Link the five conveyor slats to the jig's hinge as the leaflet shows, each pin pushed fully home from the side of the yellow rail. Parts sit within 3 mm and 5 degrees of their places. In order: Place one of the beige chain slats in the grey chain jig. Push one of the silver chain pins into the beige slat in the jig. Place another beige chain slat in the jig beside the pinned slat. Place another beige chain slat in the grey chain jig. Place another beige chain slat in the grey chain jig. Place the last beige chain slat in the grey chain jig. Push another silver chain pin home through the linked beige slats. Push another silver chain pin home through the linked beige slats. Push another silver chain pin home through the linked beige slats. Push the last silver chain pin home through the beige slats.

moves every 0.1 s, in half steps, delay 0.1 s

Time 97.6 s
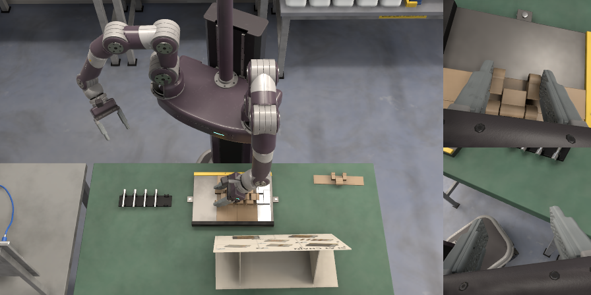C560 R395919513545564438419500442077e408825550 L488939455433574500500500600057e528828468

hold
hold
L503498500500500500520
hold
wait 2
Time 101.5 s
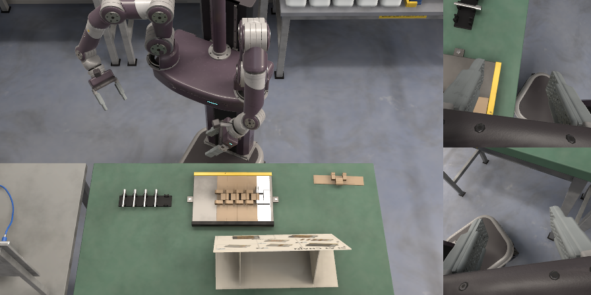C560 R387919555545564438419500442077e399825595 L480901497433574500501500600077e519799534

B460470500
B467476500
B476483501
B486490500
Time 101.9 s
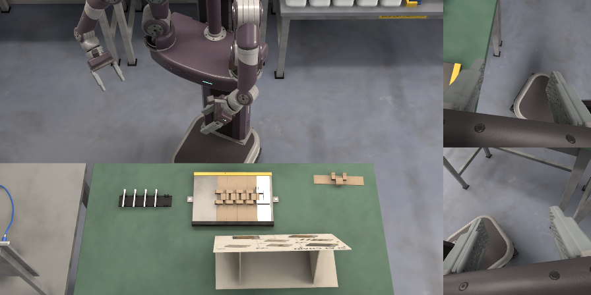C560 R383919577545564437419500442077e396825612 L476901519433574500500501600077e516799552

hold
hold
hold
hold
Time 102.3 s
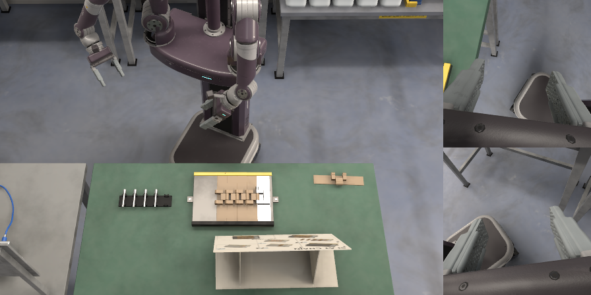C560 R383919577545564438419500442077e396825614 L476902519433574500500500600077e516799554

hold
hold
R502506501e500508500 L502508501e500508500
R501522498e500522500 L501522498e500522500
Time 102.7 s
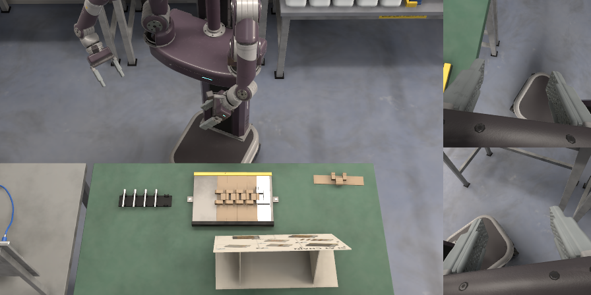C560 R383920578545564438419500442077e396825614 L476902520433574500501500600077e516800554

R501538498e498538499 L501538498e501536498
R500548500e497546500 L500548500e499546494
R500552500e497550500 L500552500e499550494
R500548500e498548499 L502550501e500548497
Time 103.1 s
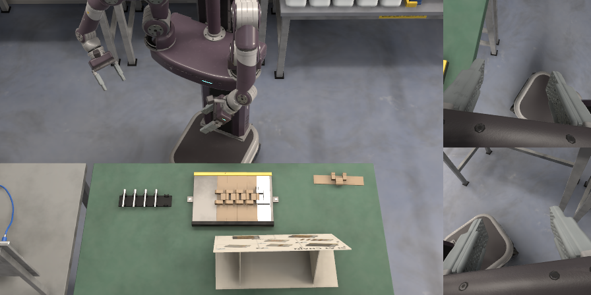C560 R383929577545564438419500442077e395835614 L476911519433574500501500600077e516809552

R502544501e500544500 L502544501e500544500
R502542501e500542500 L502542501e500542500
R502534501e503538500 L500534500e501538506
R500520500e508528499 L500522500e501530513
